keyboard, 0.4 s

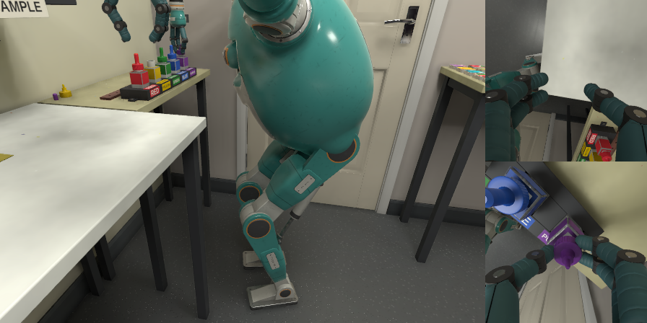R -258 147 1286, 0 100 1, -58 0 81, 23, tips 0 -21 145, 12 18 146, -12 21 147. L -200 41 620, 0 100 0, -100 0 8, 42, tips 0 30 146, 12 -29 147, -12 -29 146. Base. Camera 1056, 0 46 89, 100 -1 0

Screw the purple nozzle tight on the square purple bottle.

R> a1 f1 e49 x15 thumb 0 4 -3 index 0 -4 -2 middle 0 -4 -2
